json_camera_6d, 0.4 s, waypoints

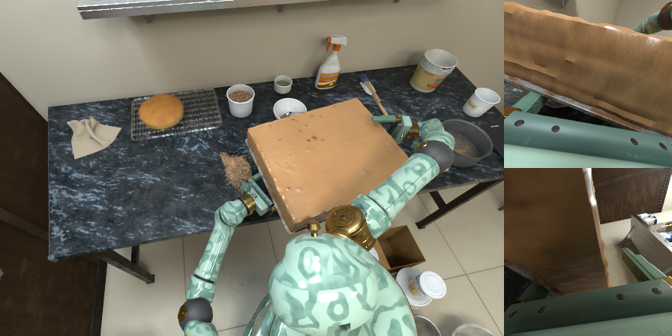R 440 -141 959, -99 -3 10, -7 -53 -85, 110. L 91 54 904, 79 -47 39, 61 69 -40, 110. Camera 1779, 2 -54 -84
{"right": {"position": [0.440, -0.141, 0.959], "rotation": [-0.077, 0.849, -0.522, -0.070, -0.527, -0.847], "gripper": 0.110}, "left": {"position": [0.091, 0.054, 0.904], "rotation": [0.082, -0.553, -0.829, 0.609, 0.686, -0.397], "gripper": 0.110}}

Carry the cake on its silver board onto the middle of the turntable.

{"right": {"position": [0.442, -0.139, 0.957], "rotation": [-0.075, 0.849, -0.522, -0.094, -0.527, -0.844], "gripper": 0.110}, "left": {"position": [0.091, 0.055, 0.901], "rotation": [0.102, -0.558, -0.823, 0.610, 0.689, -0.392], "gripper": 0.110}}
